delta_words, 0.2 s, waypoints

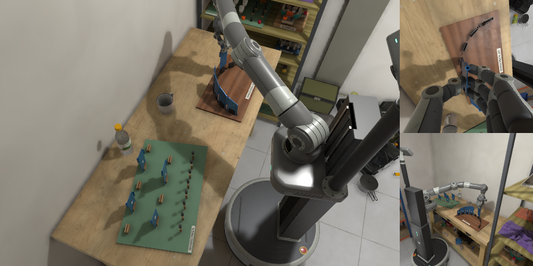R 130 1123 1305, 9 99 -8, 74 -13 -67, 0, tips 0 -11 176, 30 11 178, 0 9 179, -30 9 178. Base. Camera 1338, 0 83 55, 100 0 0

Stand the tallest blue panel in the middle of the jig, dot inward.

R up 1 ccw 1t500517492i500492497m500489496r500492497 B500500500
